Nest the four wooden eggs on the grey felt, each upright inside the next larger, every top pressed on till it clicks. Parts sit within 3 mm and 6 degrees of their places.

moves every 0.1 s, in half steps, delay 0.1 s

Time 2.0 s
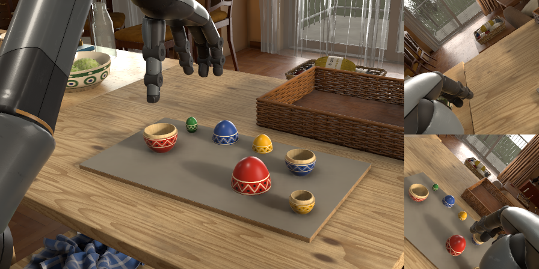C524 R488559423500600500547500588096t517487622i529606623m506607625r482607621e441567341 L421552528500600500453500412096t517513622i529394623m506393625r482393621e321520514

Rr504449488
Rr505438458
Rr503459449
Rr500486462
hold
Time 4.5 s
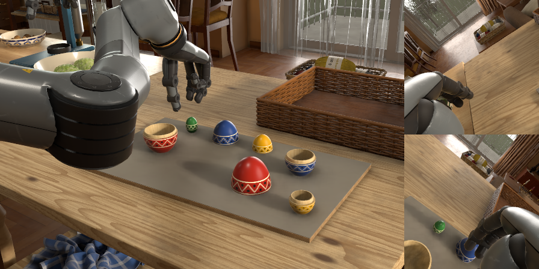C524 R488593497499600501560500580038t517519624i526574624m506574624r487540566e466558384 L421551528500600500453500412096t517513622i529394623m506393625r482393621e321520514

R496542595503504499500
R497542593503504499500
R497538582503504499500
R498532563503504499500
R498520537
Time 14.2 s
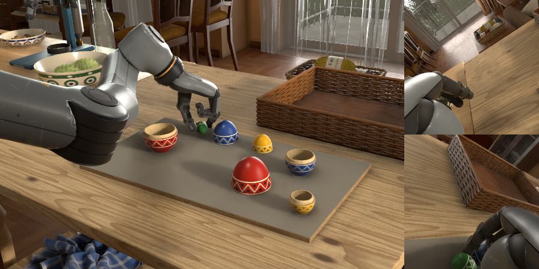C524 R496614514503600502598496521010t516528623i525564625m506544569r487540561e457574417 L421551528500600500453500412096t517513622i529394623m506393625r482393621e321520514

R506482461500472500500m500500497r500501497
R507490445500466500500
R507498433502464501500m500500497
R507508431501464503500m500501498r500501499e520470403
R506518435499464502500
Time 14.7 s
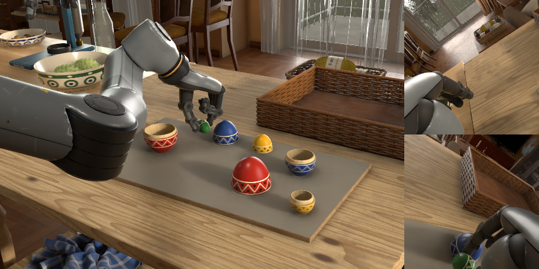C524 R497610503503600503589496546010t516528623i525564625m506544565r487541558e462571399 L421551528500600500453500412096t517513622i529394623m506393625r482393621e321520514

R506526447500464500500
R503528462500468500500
R504524476500476500500
R502520489500488500500
R501514498
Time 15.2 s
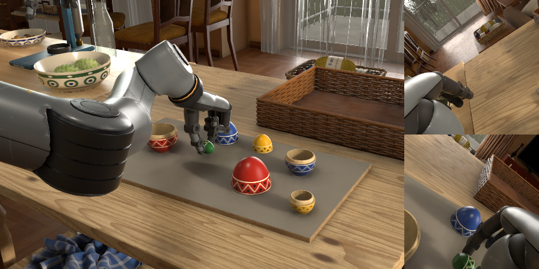C524 R498616490502600503571496571010t516528623i525564625m506545564r487542557e463565381 L421551528500600500453500412096t517513622i529394623m506393625r482393621e321520514

R500508500
hold
hold
hold
hold
hold
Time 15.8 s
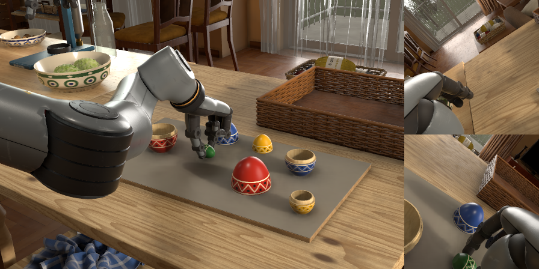C524 R498617490502600503570496572010t516528623i525564625m506545564r487542557e463565381 L421551528500600500453500412096t517513622i529394623m506393625r482393621e321520514

R500504500
hold
Rt503509498m500500499r500501499
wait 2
Rt501505499i499495499
R500504500500502500500t500501500i500499500m500500501
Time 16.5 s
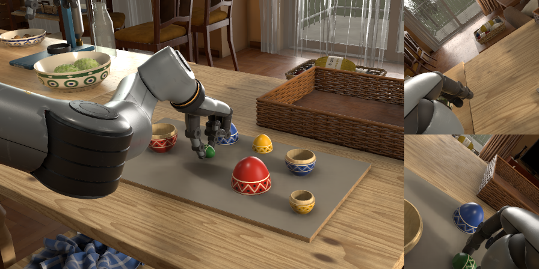C524 R499617489502600503570496572010t516528623i525564625m506545563r486543556e463565381 L421551528500600500453500412096t517513622i529394623m506393625r482393621e321520514

Rt500499500i500501500
R500504500502502504500t500498500i500501500r500499501
R501504498509502513500t500498500i500502500
R503504495516504522500t500497500i500502500
R504504493520508527500t500494500i500507500m500499503r500499503
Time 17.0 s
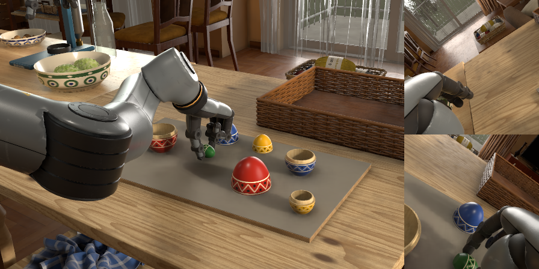C524 R498618489496600508571497570014t516525623i525567625m506545564r487542557e463566380 L421552528500600500453500412096t517513622i529394623m506393625r482393621e321520514

R505502496522510529500m500499507r500499505
R504504498522510529500t501496500m500499507r500498506
R503506495521510530500m500500506r500499506
R503506495519508529500m500500504e497494482
R502504497520508527500r500500503
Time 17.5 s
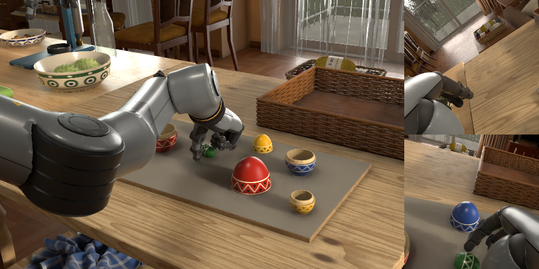C524 R499618489471591529577504564022t517520623i526573625m506543572r487540564e461567375 L421551528500600500453500412096t517513622i529394623m506393625r482393621e321520514

R503506495520510527500m500500502
R503506495521510530500
R502506497521510530500
R502506497519510526500
R504504498512506515500
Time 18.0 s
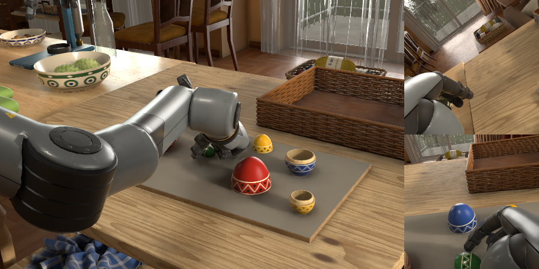C524 R498619488454575547580512559022t517519623i526573625m506543575r487540566e459569372 L421551528500600500453500412096t517513622i529394623m506393625r482393621e321520514

R501504498
hold
R499502502500500500500
Rt500503500i500496500
R502502501500496500500t500508500i499491500
R503502502500494500500t500512500i499488500
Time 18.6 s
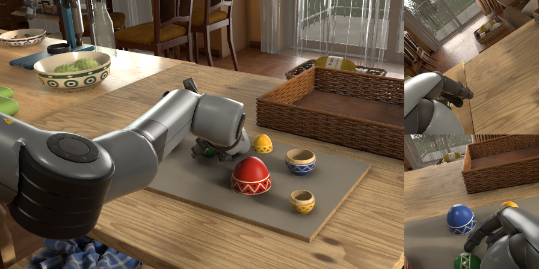C524 R499619488450569552580515558020t517521623i526571625m506543575r487540566e458571371 L421551528500600500453500412096t517513622i529394623m506393625r482393621e321520514

R503502502500496500500t500510500i500494500
Rt500499500
Rt500502499i499494498m500500499
Rt501506498i499490497m500500497r500500497
Rt501510497i499489496
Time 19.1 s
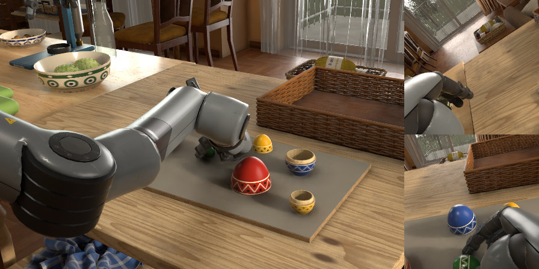C524 R499619489449569551579515560011t516526624i525564625m506543574r487540566e459571372 L421551528500600500453500412096t517513622i529394623m506393625r482393621e321520514

Rm500500497r500500497
Rt502511498i499489497m500500497r500500497
R500500500m500500497r500500497
R501492498m500500497r500500497
R502482497499500497500
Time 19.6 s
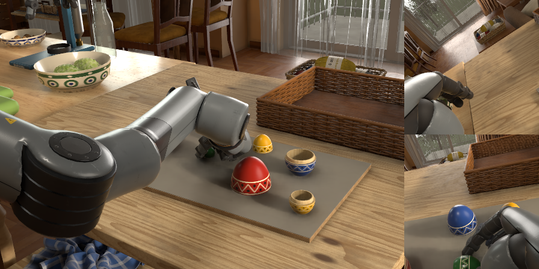C524 R499619489449569551579515560010t516527624i525562625m506543569r487540561e459571372 L421551528500600500453500412096t517513622i529394623m506393625r482393621e321520514

R508472488490498486500m500500497r500501497
R514466478479498477500
R518462469477498473500m500500497r500501498
R521464464478500471500e511434479
R524468463476500470500t503511497m500501498r500501499
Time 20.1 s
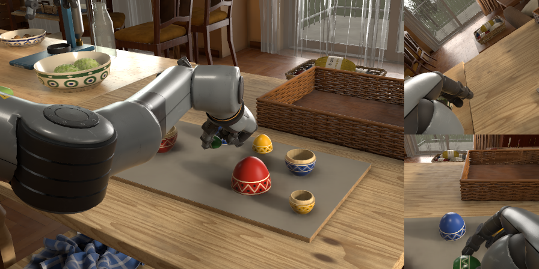C524 R503610483461583540580509559010t516527624i525562625m506544565r487541558e461562369 L421551528500600500453500412096t517513622i529394623m506393625r482393621e321520514

R525470461476498470500
R524474459475498472500
R526474460475498472500
R526478460475498472500
R527480458476498470500
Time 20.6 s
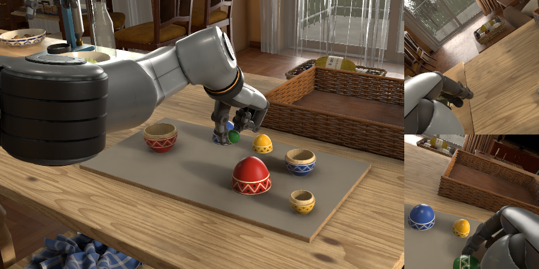C524 R511602471486597519581501559010t516527623i525563625m506544564r487542557e462547365 L421551528500600500453500412096t517513622i529394623m506393625r482393621e321520514

R528482456478498471500
R528484456477500473500
R528486456475500472500
R528490456476498470500
R526496455476498470500
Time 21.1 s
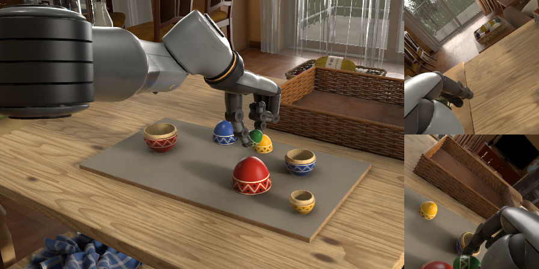C524 R519597458512599496579492560010t516527623i525563625m506544564r487542557e461536362 L421551528500600500453500412096t517513622i529394623m506393625r482393621e321520514

R528498454475498472500
R529502455475500472500e494484494
R531508456476500470500e497506491
R531518456476500470500
R530524457476498470500
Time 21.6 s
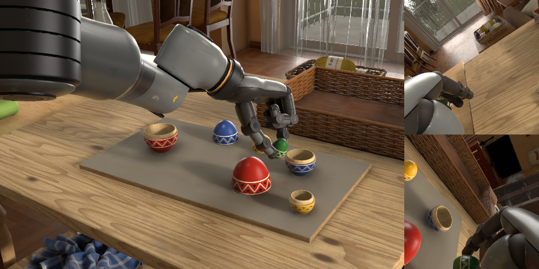C524 R528596445538589475576485564010t516527623i525563625m506544564r487542557e459531360 L421551528500600500453500412096t517513622i529394623m506393625r482393621e321520514

R526536464478498471500
R521546468478500471500
R513544480476500470500
R506536490477498473500
R502522497485498483500
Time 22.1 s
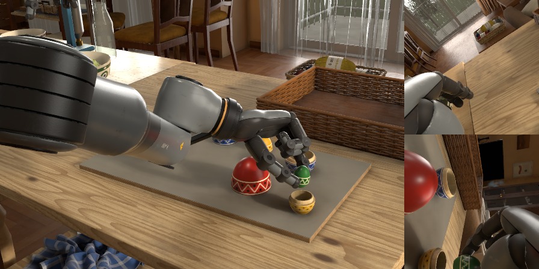C524 R534605436560568458571480568010t516527623i525563625m506544564r487542557e460542360 L421551528500600500453500412096t517513622i529394623m506393625r482393621e321520514

hold
hold
hold
R501506506504500493500
R501512510505500489500
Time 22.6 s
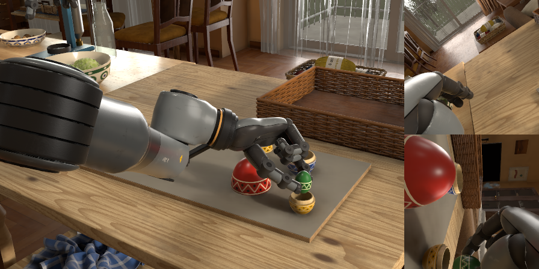C524 R534606435563563455569480570010t516527623i525563625m506544564r487542557e460547360 L421551528500600500453500412096t517513622i529394623m506393625r482393621e321520514

R500518507503500492500
R501518503502500497500
R500516500
R497512501
hold
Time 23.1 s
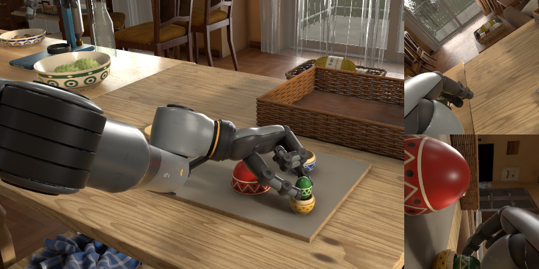C524 R534610437567560457568474569010t516527623i525563625m506544564r487542557e460553361 L421551528500600500453500412096t517513622i529394623m506393625r482393621e321520514

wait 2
Rt501505499i499494498
R500502500503502499500t500499500i500499500
Ri500501500
Rt500499500i500502500
Rt500499500i500502500
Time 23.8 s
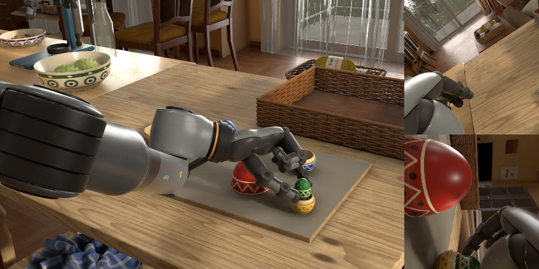C524 R534611437567561457568473568013t516525623i525564626m506544564r487542557e460554361 L421551528500600500453500412096t517513622i529394623m506393625r482393621e321520514

R503500499501500503500t500497500i500503500
R505492496506498513500t501492500i501509500m500499504r500499504
R506484494513496525500t501494500m500500506r500499505
R504484493517496530500m500500506r500499505
R504488493518498531500m500500506r500499505
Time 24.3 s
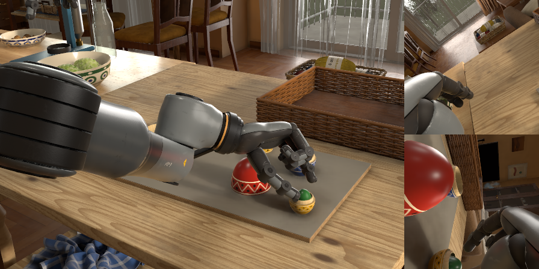C524 R535608436559571462570478568023t517519623i526573625m506544568r487541561e460548359 L421551528500600500453500412096t517513622i529394623m506393625r482393621e321520514

R506492494518498531500m500500505r500499505e496416500
R506492494518498531500e494416506
R507492497518498531500m500500502e492440502
R507494497518498531500e491472492
R508496495519498529500
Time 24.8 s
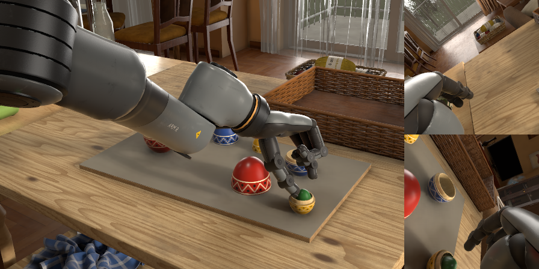C524 R535606435536590478574487566024t517518623i526574625m506544574r487540566e458531358 L421551528500600500453500412096t517513622i529394623m506393625r482393621e321520514

R512496493519498529500
R512498493518498531500
R508498495517498530500
R508498495517498530500
R508498495518498528500
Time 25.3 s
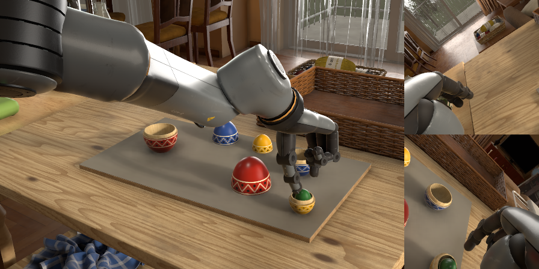C524 R537605434510599495575496567024t517518623i526574625m506544575r487540566e457528357 L421551528500600500453500412096t517513622i529394623m506393625r482393621e321520514

R504498500512500518500
hold
hold
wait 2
Rt500497501i500505501m500500505
Rt500488501i501515501m500505522
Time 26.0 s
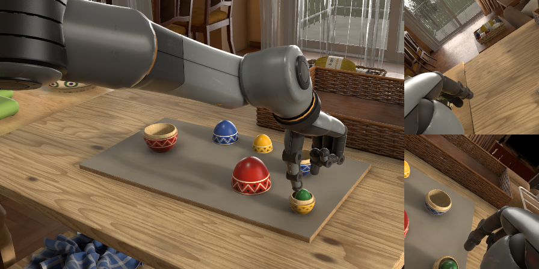C524 R537604434500600502575499567024t517518623i526574625m506544575r487540566e457527358 L421551528500600500453500412096t517513622i529394623m506393625r482393621e321520514

Rt500477500i502522500m500529543
Rt500474498i502525497m500552542
Rt500481497i502517497m500555524
Rm500533505
Ri500503499m500516499
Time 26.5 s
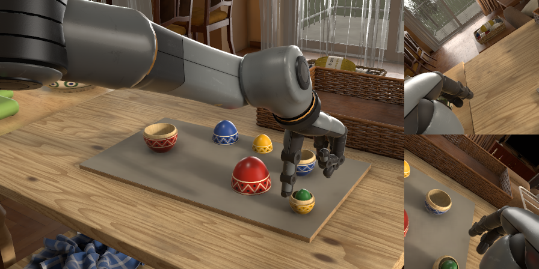C524 R537604433499600502575499567082t517493623i529601625m506582623r487540566e457527358 L421551528500600500453500412096t517513622i529394623m506393625r482393621e321520514

hold
hold
hold
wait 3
Re499520490
Re499538483
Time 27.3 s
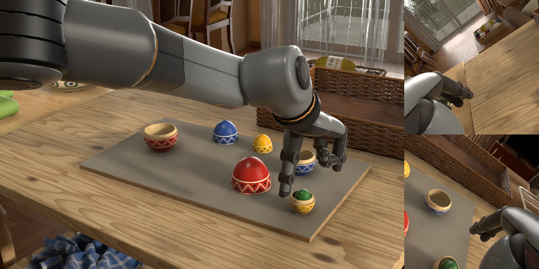C524 R537604433499600502575499567096t517487622i529605624m506607624r487540566e457527358 L421551528500600500453500412096t517513622i529394623m506393625r482393621e321520514

Re497548479
R501502503t500507502i500498501m500497501e498548484
R496496517t500514502i499493501m500491501e500528496
R493490536t500517501i499489500m500487500
R488492563501500498500t500513500i499489500m500489500
